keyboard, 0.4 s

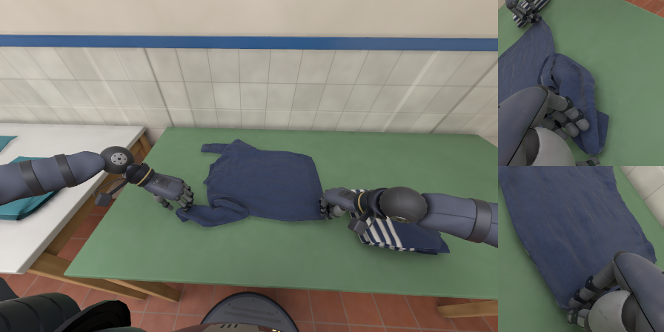R 251 498 265, 0 100 0, -51 1 86, 0, tips 15 39 125, 20 54 126, 7 52 127, -13 47 122, -27 49 109. L -237 492 285, 0 100 0, -100 0 9, 34, tips 15 -23 124, 21 -71 126, 4 -71 125, -12 -72 121, -27 -74 109. Head 7 46. Camera 520, 0 72 70, 100 0 0

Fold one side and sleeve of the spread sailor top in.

L> f9 s1
